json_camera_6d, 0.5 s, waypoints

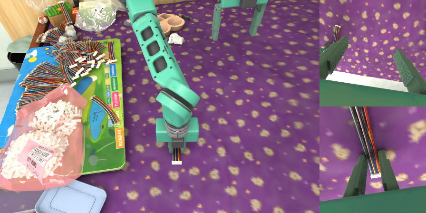R 52 134 720, 4 63 78, 100 -2 -4, 24. L 200 -198 630, 5 63 78, 99 -13 5, 94. Camera 643, -4 -63 -78
{"right": {"position": [0.052, 0.134, 0.720], "rotation": [0.005, -0.778, 0.629, 0.999, -0.024, -0.038], "gripper": 0.024}, "left": {"position": [0.200, -0.198, 0.630], "rotation": [-0.130, -0.767, 0.628, 0.990, -0.130, 0.047], "gripper": 0.094}}

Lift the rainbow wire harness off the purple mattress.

{"right": {"position": [0.051, 0.135, 0.722], "rotation": [0.002, -0.777, 0.629, 0.999, -0.027, -0.036], "gripper": 0.000}, "left": {"position": [0.200, -0.198, 0.629], "rotation": [-0.130, -0.767, 0.628, 0.990, -0.129, 0.047], "gripper": 0.044}}
